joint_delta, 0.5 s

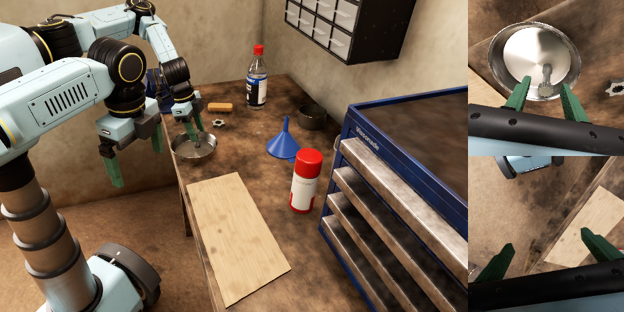R joints 100 5 -86 84 -81 96 -100, 419 51 251, 0 0 -100, 0 100 0, 110. L joints 97 96 -117 132 -117 66 -127, 309 419 69, 26 5 -97, -18 98 0, 49. Torso joints 346. Camera 827 -326 676, -36 70 -61, 89 46 1

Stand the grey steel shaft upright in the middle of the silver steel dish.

L485485488483483475512500
